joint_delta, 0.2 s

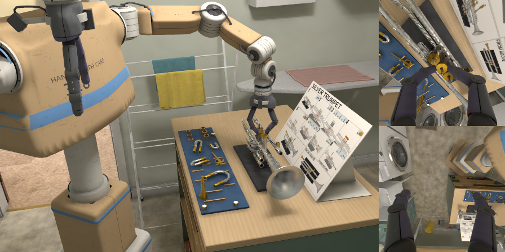R joints 163 27 -124 106 -84 60 28, 297 -258 569, 0 0 -100, -57 82 0, 126, tips 0 -74 146, 0 74 147. L joints 89 45 -122 62 -60 14 -69, 432 471 156, 0 1 -100, 100 -1 0, 20, tips 0 19 145, 0 -18 146. Torso joints 718. Base. Camera 728 -716 784, -40 80 -44, 91 42 -6

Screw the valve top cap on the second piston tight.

R500499500500500500500500 L471507568479460473717501t500500500i500500500 B500500500
